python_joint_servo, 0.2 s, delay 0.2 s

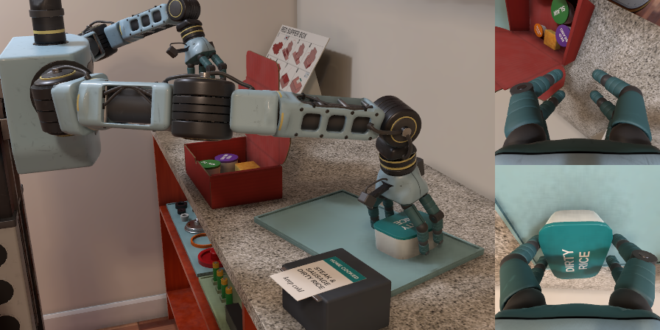R joints 97 49 -111 51 112 -67 -112, 626 -421 920, 24 14 -96, -33 94 6, 94, tips 18 -55 131, 19 55 131, -19 55 131, -19 -54 131. L joints 84 78 -64 122 109 -81 -19, 424 218 1065, 20 -43 -88, -37 80 -47, 40, tips 19 28 131, 19 -28 131, -19 -28 131, -19 28 131. Torso joints 673. Base. Camera 106 -1283 1389, 25 91 -33, 96 -27 -3
right.servo_j([1.688, 0.852, -1.930, 0.884, 1.959, -1.172, -1.947])
right.gripper.move(0.094)
right.move_thumb(0.018, -0.055, 0.131)
right.move_index(0.019, 0.055, 0.131)
right.move_middle(-0.019, 0.055, 0.131)
right.move_ring(-0.019, -0.054, 0.131)
left.servo_j([1.464, 1.354, -1.118, 2.130, 1.897, -1.411, -0.333])
left.gripper.move(0.040)
left.move_thumb(0.019, 0.028, 0.131)
left.move_index(0.019, -0.028, 0.131)
left.move_middle(-0.019, -0.028, 0.131)
left.move_ring(-0.019, 0.028, 0.131)
torso.move(0.673)
base.move(0.000, 0.000, 0.000)

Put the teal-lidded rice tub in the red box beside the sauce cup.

right.servo_j([1.693, 0.856, -1.930, 0.893, 1.955, -1.173, -1.942])
right.move_ring(-0.019, -0.055, 0.131)
left.move_thumb(0.019, 0.029, 0.131)
left.move_ring(-0.019, 0.029, 0.131)
